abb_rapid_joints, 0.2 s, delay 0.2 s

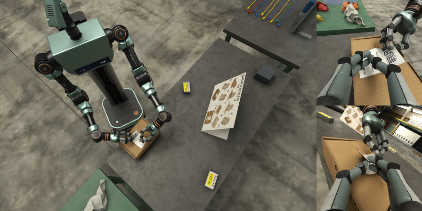R joints 14 -7 75 69 -64 -24, 589 22 908, 40 88 -23, 84 -26 47, 0, tips 0 -6 144, 12 3 146, -12 7 146. L joints 38 4 52 63 -84 3, 639 77 913, 14 -85 -50, -99 -16 0, 0, tips 0 4 145, 12 -4 146, -12 -5 146. Torso joints 751. Base. Camera 962 120 2093, -39 13 -91, 44 90 -6
T_ROB_R: MoveAbsJ [14.3,-6.9,74.5,68.9,-64.1,-23.9], vmax, fine, tool0;
T_ROB_R: g_MoveTo 0.0;
T_ROB_R: Set_thumb [0.0,-6.1,144.5];
T_ROB_R: Set_index [11.5,3.2,145.7];
T_ROB_R: Set_middle [-11.5,7.3,146.1];
T_ROB_L: MoveAbsJ [37.6,4.2,51.6,63.3,-83.7,2.7], vmax, fine, tool0;
T_ROB_L: g_MoveTo 0.0;
T_ROB_L: Set_thumb [0.0,4.2,144.8];
T_ROB_L: Set_index [11.5,-4.5,146.2];
T_ROB_L: Set_middle [-11.5,-4.6,146.3];
Set_torso [751.2];
Set_base [0.0,0.0,0.0];

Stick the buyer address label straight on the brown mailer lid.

T_ROB_R: MoveAbsJ [14.5,-6.9,74.2,68.9,-64.1,-23.9], vmax, fine, tool0;
T_ROB_R: Set_thumb [0.0,0.8,141.4];
T_ROB_R: Set_index [11.5,-3.0,143.2];
T_ROB_R: Set_middle [-11.5,1.0,143.3];
T_ROB_L: MoveAbsJ [38.2,3.5,47.8,63.0,-81.8,0.1], vmax, fine, tool0;
T_ROB_L: g_MoveTo 0.5;
T_ROB_L: Set_thumb [0.0,2.3,143.7];
T_ROB_L: Set_index [11.5,-2.7,145.6];
T_ROB_L: Set_middle [-11.5,-3.7,146.4];
Set_base [0.0,-0.1,0.0];
